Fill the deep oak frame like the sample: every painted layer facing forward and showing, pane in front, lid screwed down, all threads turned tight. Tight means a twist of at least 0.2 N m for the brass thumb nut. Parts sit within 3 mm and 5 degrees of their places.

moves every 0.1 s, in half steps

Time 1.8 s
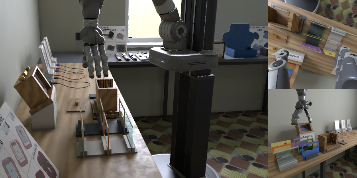C516 R456576581500600500543500410152t500408676i530590678m500590678r470590678e512463650

Rt500501500i500499500m500499500r500499500
R500498500t500509500i500491500m500491500r500491500
R500496500t500512500i500488500m500488500r500488500
Rt500511499i500489499m500489499r500489499
Rt500508499i500490499m500490499r500490499
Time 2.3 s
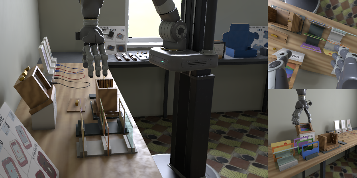C516 R456576581500600500543500410136t500419676i530578678m500578678r470578678e512463650

Rt500507500i500489500m500489500r500489500
Rt500506500i500488500m500488500r500488500
Rt500507500i500488500m500488500r500488500
Rt500507499i500488500m500488500r500488500
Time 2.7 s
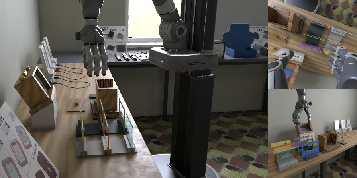C516 R456576581500600500543500410114t500427676i530564678m500564678r470564678e512463650

Rt500508499i500488500m500488500r500488500 B499500503
Rt500509499i500488500m500488500r500488500 B494500513
Rt500510500i500488500m500488500r500488500 B487500528
Rt500511500i500488500m500488500r500488500 B480499543
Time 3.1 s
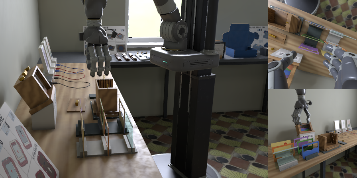C516 R462576578501600500547500412090t500436676i530549678m500549678r470549678e516463649

R506498498t500511500i500488500m500488500r500488500 B475499556
Rt500511500i500488500m500488500r500488500 B471498563
Rt500510500i500488500m500488500r500488500 B469498568
R502498501t500512500i500495500m500495500r500495500 B468498569
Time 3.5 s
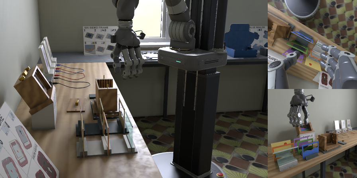C516 R497576566500600500563500422063t500448676i530535678m500535678r470535678e535463647

Rt500512500i500495500m500495500r500495500 B469498566
Rt500512500i500497500m500497500r500497500 B472498561
Rt500512500 B477499550
Rt500502500 B483499537
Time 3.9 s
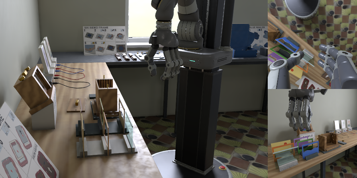C516 R531576562500600500576500435045t500462676i530530678m500530678r470530678e554463648

R494502500t500507498i500495499m500495499r500495499 B489499524
Rt500505500i500499500m500499500r500499500 B496500512
R496500501t500506499i500498500m500498500r500498500 B506500513
Rt500502501i500502501m500502501r500502501 B517500528
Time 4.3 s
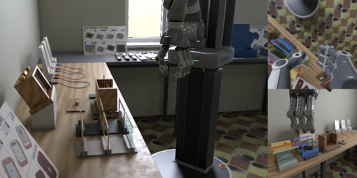C516 R539576562500600500579500439038t500467675i530528678m500528678r470528678e558463648

R501502496i500502500m500502500r500502500 B526501546
B531501558
R504500499 B533502561
B532501558
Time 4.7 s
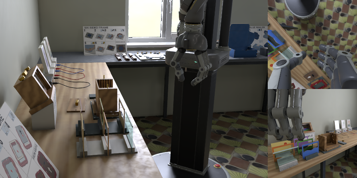C516 R557576544500600500588500453038t500468676i530530678m500530678r470530678e560463633

B526501546
B517500531
hold
R497498503
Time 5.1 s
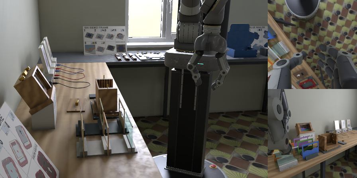C516 R569576535500600500593500462039t500468676i530530678m500530678r470530678e564463624

hold
hold
hold
hold
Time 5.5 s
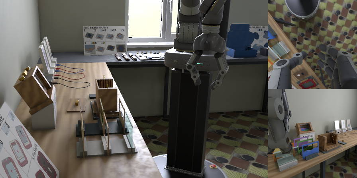C516 R568576535500600500592500462039t500468676i530530678m500530678r470530678e563463624

R496500501500502500500
R475504499500516500500
R449510498498532501500
R424514497496548501500
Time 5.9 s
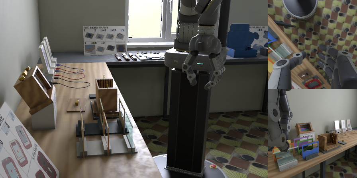C516 R562577535500600500587500451039t500468676i530530678m500530678r470530678e562464624

R408516497496560499500
R399516498496566499500
R397516496496566501500
R399516496496566501500
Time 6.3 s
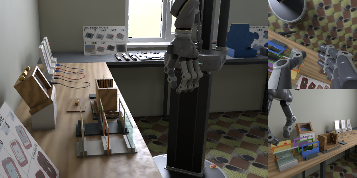C516 R540580534499600497554498416039t500468676i530530678m500530678r470530678e557465622

R399518498496566501500
R397518496496566501500
R397518496496566501500
R399518496496566501500
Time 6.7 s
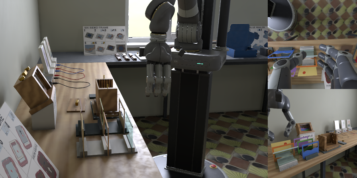C516 R521584534497600496511496401039t500468676i530530678m500530678r470530678e552470618

R399518496496566501500
R397518496494566502500
R397518496494564502500
R399516496496566501500
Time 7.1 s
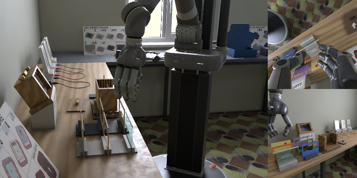C516 R495589533494600496455493411039t500468676i530530678m500530678r470530678e546477612

R399518496496566501500
R397518496495566504500
R399518496494564502500
R403516495496562501500
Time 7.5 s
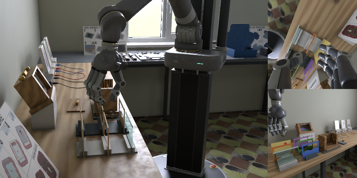C516 R472592532492600497417491445039t500468676i530530678m500530678r470530678e537488604

R407516495496560501500
R426514496497548503500
R452510499497532503500
R477504498498516501500
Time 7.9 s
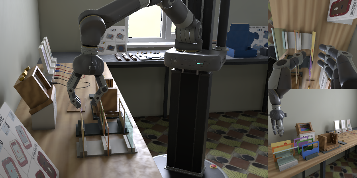C516 R456596531490600499403490479039t500468676i530530678m500530678r470530678e530500600

R492500500498504501500
hold
hold
hold
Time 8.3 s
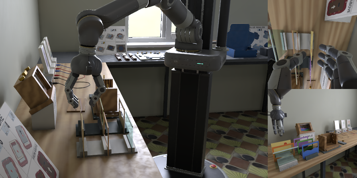C516 R455596531490599498402490481039t500468676i530530678m500530678r470530678e529501600

hold
hold
hold
R498520499t500505500i500496500m500496500r500496500
R494542500
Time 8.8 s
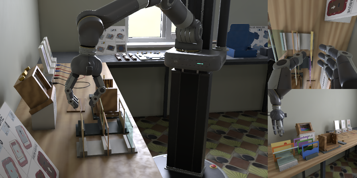C516 R455597531490599498402490481037t500469676i530529678m500529678r470529678e529502600

R492556502t500505500i500496500m500496500r500496500
R492556502t500505500i500496500m500496500r500496500
R494548502t500505500i500496500m500496500r500496500
R496538499t500505500i500496500m500496500r500496500
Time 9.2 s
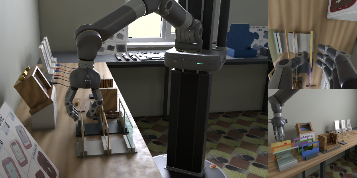C516 R453609531490600498402490481026t500475676i530524678m500524678r470524678e526507598

R498532501t500505500i500496500m500496500r500496500
R501526502t500505500i500496500m500496500r500496500
R501516502t500505500i500496500m500496500r500496500
Rt500505500i500496500m500496500r500496500
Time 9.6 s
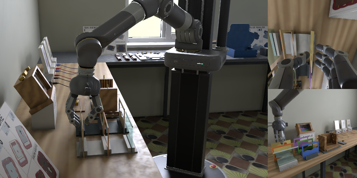C516 R453615531490600498402490481015t500481676i530519678m500519678r470519678e526510597

Rt500505500i500496500m500496500r500496500
Rt500505500i500496500m500496500r500496500
Rt500505500i500496500m500496500r500496500
Rt500505500i500496500m500496500r500496500
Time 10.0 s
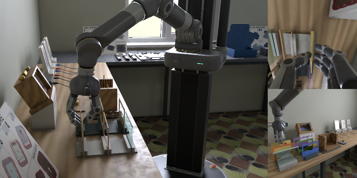C516 R453615531490599498402490481005t500486676i530515678m500515678r470515678e526510597

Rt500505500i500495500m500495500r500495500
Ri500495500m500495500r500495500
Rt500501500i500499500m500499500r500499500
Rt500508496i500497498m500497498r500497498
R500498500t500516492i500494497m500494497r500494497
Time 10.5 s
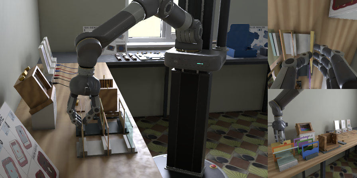C516 R453615531490599498402490481000t500488677i530512678m500512678r470512678e526510597

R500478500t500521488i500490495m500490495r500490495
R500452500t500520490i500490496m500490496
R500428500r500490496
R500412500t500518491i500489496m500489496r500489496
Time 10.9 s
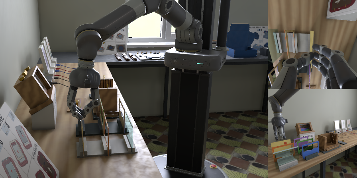C516 R453605531490599498402490481000t500496673i530505675m500512678r470505675e527505599

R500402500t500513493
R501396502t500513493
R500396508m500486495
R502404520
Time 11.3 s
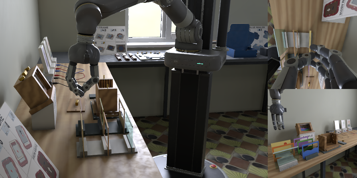C516 R453583532490599497402489481000t500497673i530501674m500514679r470501674e529497603

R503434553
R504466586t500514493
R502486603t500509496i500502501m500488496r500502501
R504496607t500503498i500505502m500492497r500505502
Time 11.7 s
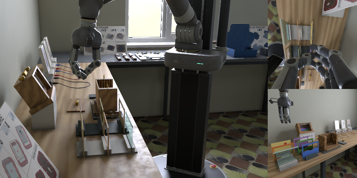C516 R453573548490599497402489481000t500497673i530501674m500514679r470501674e534482613

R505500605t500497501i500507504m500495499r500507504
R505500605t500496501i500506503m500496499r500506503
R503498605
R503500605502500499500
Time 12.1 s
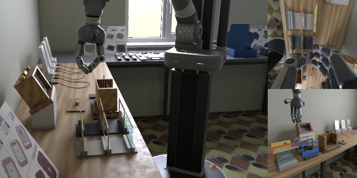C516 R454573569490599497402489481000t500493674i530507677m500513679r470507677e538469625

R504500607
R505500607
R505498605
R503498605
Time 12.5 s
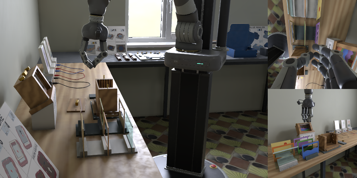C516 R455573595490599497402489481000t500492675i530508677m500513679r470508677e542461638

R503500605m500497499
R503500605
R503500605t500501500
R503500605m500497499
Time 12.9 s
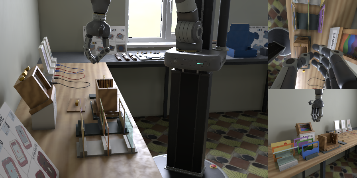C516 R456573619490599498402489481000t500492675i530508677m500513679r470508677e545456649

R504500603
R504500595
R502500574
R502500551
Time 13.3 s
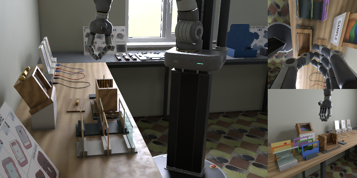C516 R457573638490599498402489481000t500492675i530508677m500513679r470508677e547454657

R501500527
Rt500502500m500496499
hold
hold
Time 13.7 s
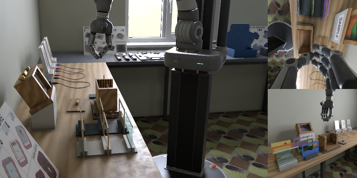C516 R457573643490599498402490481000t500493675i530508677m500513679r470508677e548454658

hold
hold
hold
R499502475t500499500i500502501m500498499r500502501
R497506447t500489501i500510501m500505499r500510501
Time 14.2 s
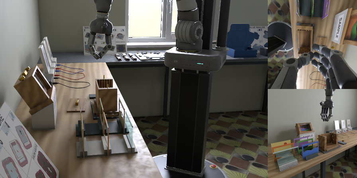C516 R457573641490599498402490481000t500493675i530508678m500513679r470508678e547454657

R496512420t500479501i500516501m500508499r500516501
R498514405t500479500i500519500m500515499r500519500
R498514399t500484500m500514500
R498514397
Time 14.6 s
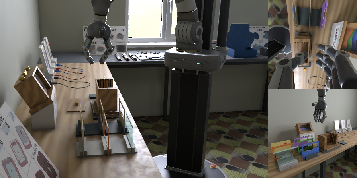C516 R456576624490600498402490481025t500475676i530525678m500523678r470525678e544457648

R495514395m500504500
R496514397e487526441
R498514397
R498514397
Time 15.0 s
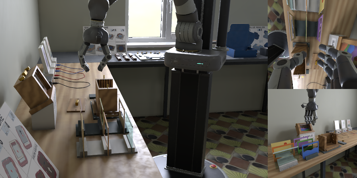C516 R455579601490600499402490481037t500469676i530530678m500529678r470530678e541463636

R496514397
R496514397
R497514395
R497514395
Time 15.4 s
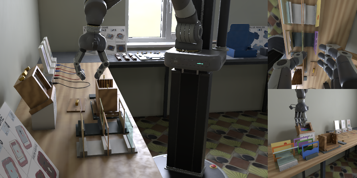C516 R454582578490600499402490481037t500469676i530530678m500529678r470530678e537471623

R496516397
R496518399
R496524399
R495532404
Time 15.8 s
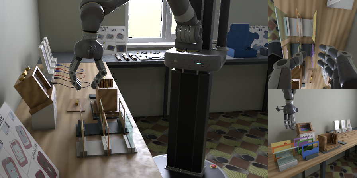C516 R454586552490600499402490481037t500469676i530530678m500529678r470530678e533484611

R496540407
R497542418
R498536436
R498528457
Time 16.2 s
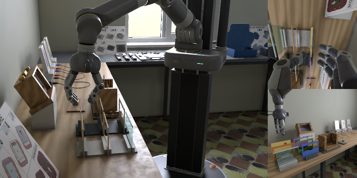C516 R453595534490600499402490481037t500469676i530530678m500529678r470530678e529500601

R498514478
hold
R499498502
hold
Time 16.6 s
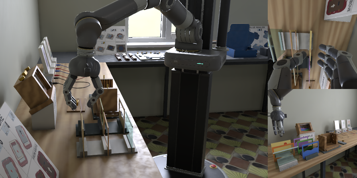C516 R453597531490599498402490481037t500469676i530530678m500529678r470530678e528503599

R500502500t500505500i500496500m500496500r500496500
R499518498t500506500i500495500m500495500r500495500
R499538498i500495500m500495500r500495500
R498552499t500506500i500495500m500495500r500495500
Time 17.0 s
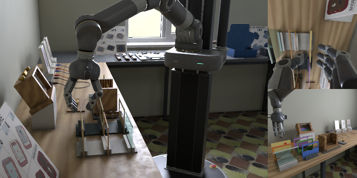C516 R453601531490599498402490481028t500473676i530525678m500525678r470526678e527504599

R500554500t500506500i500495500m500495500r500495500
R500544500t500506500i500495500m500495500r500495500
R500536500t500506500i500495500m500495500r500495500
R500530500t500505500i500495500m500495500r500495500
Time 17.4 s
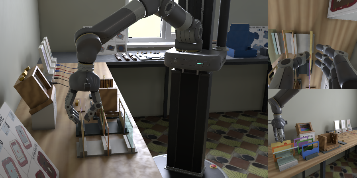C516 R453611531490599498402490481018t500479676i530520678m500520678r470521678e526509597

R501528502t500505500i500495500m500495500r500495500
R500516500t500505500i500495500m500495500r500495500
Rt500505500i500495500m500495500r500495500
R500498500t500505500i500495500m500495500r500495500
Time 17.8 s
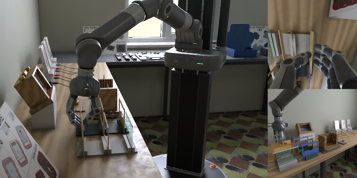C516 R453615531490599498402490481006t500485676i530515678m500514678r470515678e526511597

Rt500505500i500495500m500495500r500495500
Rt500505500i500495500m500495500r500495500
Rt500504498i500498499m500498499r500498499
Rt500512494i500495497m500495497r500495497
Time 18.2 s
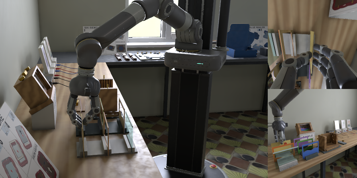C516 R453615531490599498402490481000t500488677i530511679m500510679r470511679e526511597

Rt500519489i500491495m500491495r500491495
Rt500520489i500489495m500489495r500490495
Rr500490496
R500496500
